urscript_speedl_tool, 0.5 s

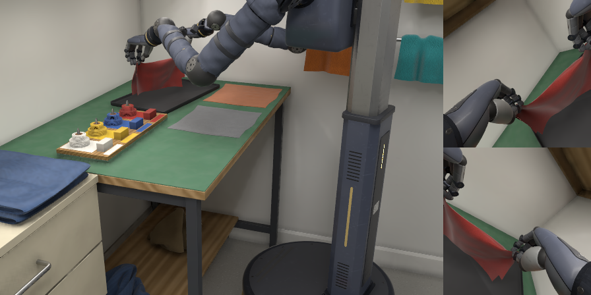R -164 431 2021, -29 93 23, -78 -37 51, 0, tips 17 49 121, 23 59 126, 3 52 123, -12 52 122, -28 54 109. L -299 428 1859, -30 93 23, 62 37 -69, 0, tips 16 -49 121, 23 -57 126, 3 -54 124, -12 -50 122, -27 -52 109. Base. Camera 596, 0 38 93, 100 0 0

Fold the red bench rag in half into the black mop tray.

speedl(in_tool([-0.020, 0.132, 0.052, -0.12, 0.06, -0.23]), a=5) # right
rq_move(255) # right
set_thumb([0.000, 0.000, 0.000]) # right
set_index([0.000, 0.000, 0.000]) # right
set_middle([0.000, 0.000, 0.000]) # right
set_ring([0.000, 0.000, 0.000]) # right
set_little([0.000, 0.000, 0.000]) # right
speedl(in_tool([-0.001, -0.086, 0.037, 0.11, -0.10, -0.23]), a=5) # left
rq_move(255) # left
set_thumb([0.000, 0.000, 0.000]) # left
set_index([0.000, 0.000, 0.000]) # left
set_middle([0.000, 0.000, 0.000]) # left
set_ring([0.000, 0.000, 0.000]) # left
set_little([0.000, 0.000, 0.000]) # left
set_base([0.000, 0.000, 0.000])
